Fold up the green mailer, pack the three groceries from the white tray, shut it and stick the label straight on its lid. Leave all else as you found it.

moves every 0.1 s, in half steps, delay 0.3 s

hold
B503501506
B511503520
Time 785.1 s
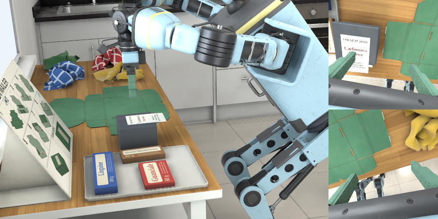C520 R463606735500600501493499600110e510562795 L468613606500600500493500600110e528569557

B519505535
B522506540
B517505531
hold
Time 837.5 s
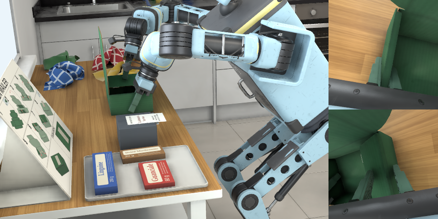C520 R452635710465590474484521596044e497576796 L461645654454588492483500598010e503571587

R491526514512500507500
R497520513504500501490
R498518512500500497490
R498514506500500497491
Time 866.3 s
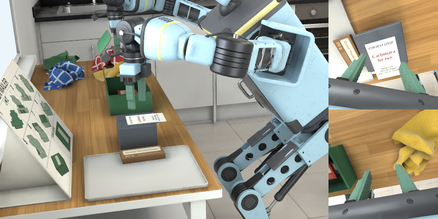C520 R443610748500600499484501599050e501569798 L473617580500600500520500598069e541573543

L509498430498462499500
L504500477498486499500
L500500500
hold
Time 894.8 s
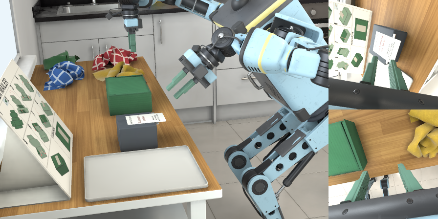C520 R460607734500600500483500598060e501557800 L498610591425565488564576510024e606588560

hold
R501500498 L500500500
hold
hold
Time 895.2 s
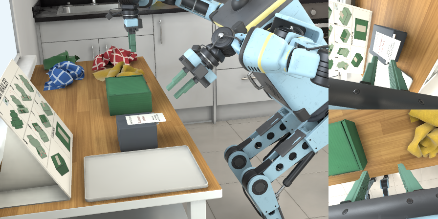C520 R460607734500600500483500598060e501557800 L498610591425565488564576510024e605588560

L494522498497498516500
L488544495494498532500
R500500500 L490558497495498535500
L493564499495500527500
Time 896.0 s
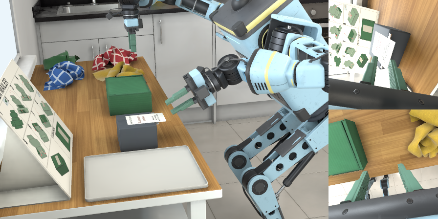C520 R460607734500600500483500598060e501557799 L494625591411543485542590508024e610591560

L475502495
L488496498500500500476
hold
hold
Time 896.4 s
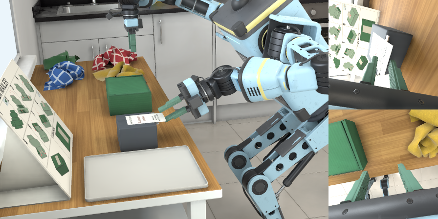C520 R460607734500600500483500598060e501557800 L489627589411542484541591507024e604590559

hold
hold
hold
L500466500
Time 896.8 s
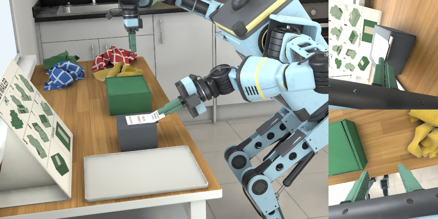C520 R460607734500600500483500598060e501557800 L488626589410541484541591507000e603590559

L497428500
L496404502
L494410510
L486436538
L480466567
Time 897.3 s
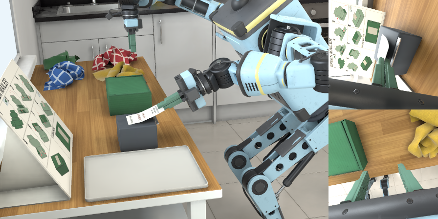C520 R460607734500600500483500598060e501557799 L488616589411542484541591507000e604589559

Re500500500 L476486584e413466500
L477498590e403460507
L477500590
L477504590
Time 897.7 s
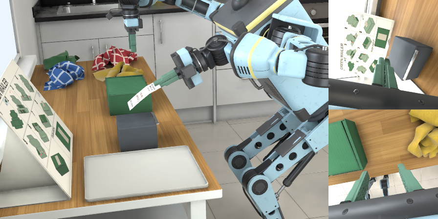C520 R460607734500600500483500598060e501557799 L484605599411542485541591507000e591584559

L477506590
L477504590
L477504590e393468553
L475504592e396472559
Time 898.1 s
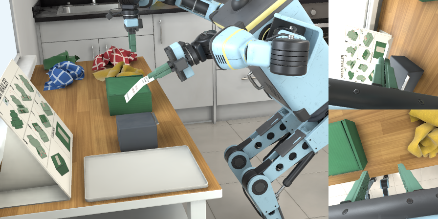C520 R460607734500600500483500598060e501557799 L479605621411542484541591507000e568577564

L475502592e401482565
L477502590e408484572
L477504590e415488580
L477504593e421494582
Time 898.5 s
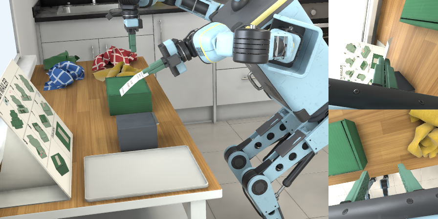C520 R460607734500600500483500598060e501556799 L474606638411542484541591507000e546571576

L477504593e429494584
L477504590e438498586
L477504590e446496586
L477504590
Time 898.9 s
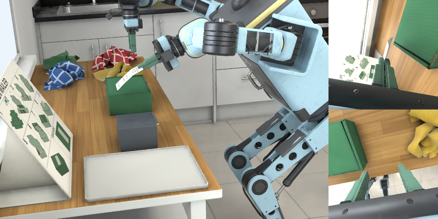C520 R460607734500600500483500598060e501556799 L469607661411542484541591508000e528569593

L477502590
L479504584
L488502552
L496500517
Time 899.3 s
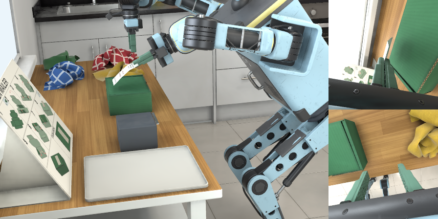C520 R460607734500600500483500598060e501557799 L464607680411542484541591507000e518570612

hold
hold
L500524500
L502546501e495516506
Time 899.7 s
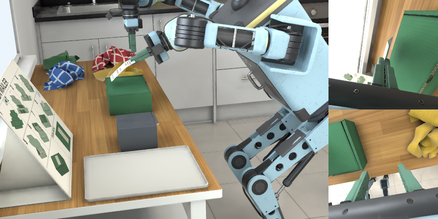C520 R460607734500600500483500598060e501557799 L462608687411542484541591508000e515571619

L509554502e494522508
L516548503
L522550502
L519548503498500499512
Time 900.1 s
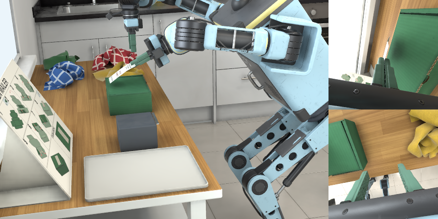C520 R460607734500600500483500598060e501557799 L462614687410542485541591507000e514574620

L512530502
L504510501
hold
hold
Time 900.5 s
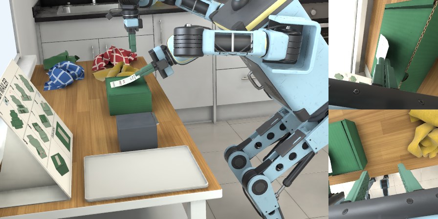C520 R460607734500600500483500598060e501557800 L466624688411542484542591507000e513579621

hold
hold
hold
hold
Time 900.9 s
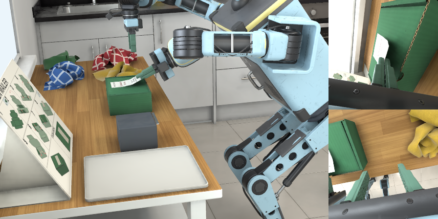C520 R460607734500600500483500598060e501557799 L466624688411542484542591507010e513579621

hold
L526490503502500491540
L546478507504500477540
L526466503508498457540e509470484
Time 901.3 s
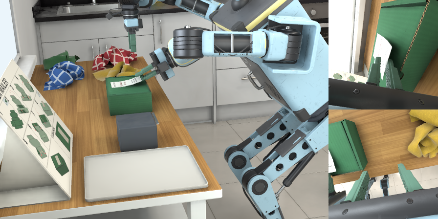C520 R460607734500600500483500598060e501557799 L467624688411542484542591507012e513579621

L491464498510498441540
L468480494511500434527
L460504495514502431500
L455520494514500433500
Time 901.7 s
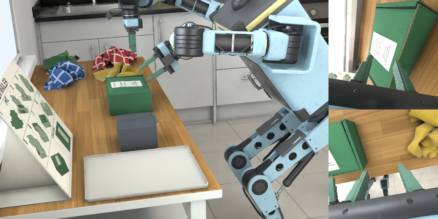C520 R460607734500600500483500598060e501556799 L472619689423562486561579511058e515575618

L457524492511500437500
L461526493509502442500
L465524495510500448500
L473528495508500460500
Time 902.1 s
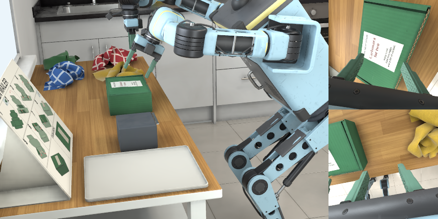C520 R460607734500600500483500598060e501556799 L462621687468594494593533516078e513578621

L484536497504500480500
L494536498
L498520499
L500504497
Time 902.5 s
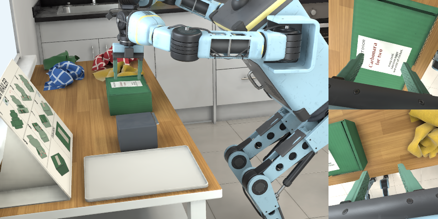C520 R460607734500600500483500598060e501556799 L457626686496600499599504517078e511583631

L500492497
L500482497500500500460
L500484500500500500460
L500494500500500500460
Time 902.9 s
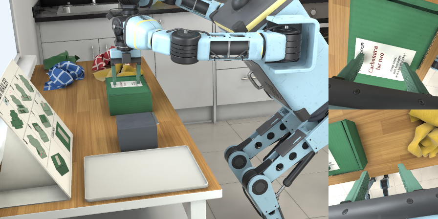C520 R460607734500600500483500598060e501556800 L456629686497600499599503517078e511583630

L500500500499498502460
L498500499499498502473
L500500500500500500500
hold
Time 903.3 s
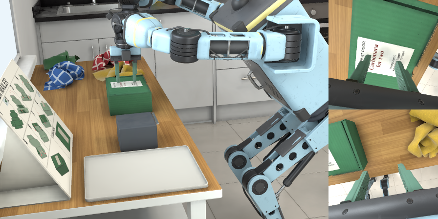C520 R460607734500600500483500598060e501556800 L456627686497600499599503517036e511582631

hold
L500504500
L500516500
L500524500e500506497
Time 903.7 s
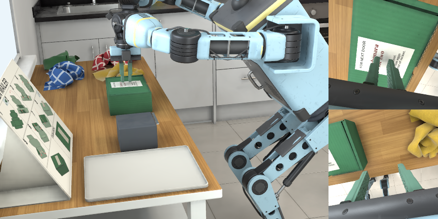C520 R460607734500600500483500598060e501556800 L456627686497600499598504517017e511582631

hold
L500508500
hold
hold
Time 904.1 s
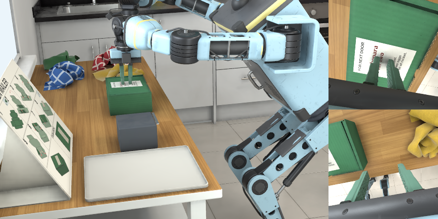C520 R460607734500600500483500598060e501556799 L456629686496600499598504517016e511583630

L504468498500500500540
L512430495499500502540
L532410487499500504540
L551420480499500507529
L562428473499500510500e519458440
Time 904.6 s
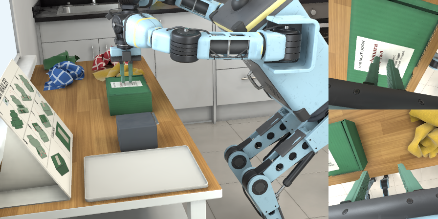C520 R460607734500600500483500598060e501557800 L457622685496600499598504517031e511580629

Re502500501 L566434472498500509500e527440439
L567436473498500509500e531436448
L565440476499500507500e537436450
L541462485499500504500e525454474
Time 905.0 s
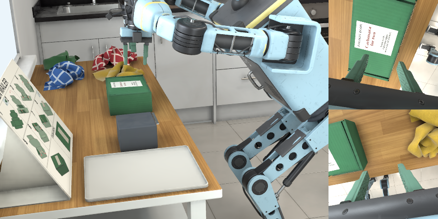C520 R460607734500600500483500598060e501557800 L469606680490599498598511517060e516570618

hold
L500500500
hold
L501500498
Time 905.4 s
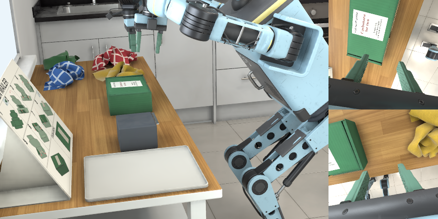C520 R460607734500600500483500598060e501556799 L478598677486599497597515517060e521561611

hold
hold
hold
hold
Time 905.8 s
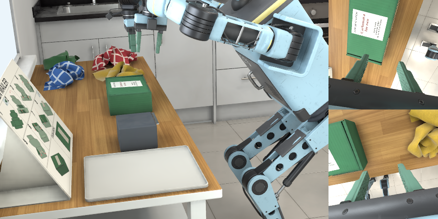C520 R460607734500600500483500598060e501556799 L478598677486599497597514517060e521561611

hold
hold
hold
hold
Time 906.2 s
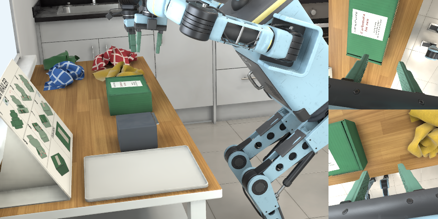C520 R460607734500600500483500598060e501556799 L478598677486599497597514517060e521561611

hold
hold
hold
hold
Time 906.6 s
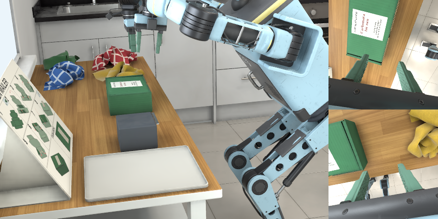C520 R460607734500600500483500598060e501556799 L478598677486599497597514517060e521561611

done
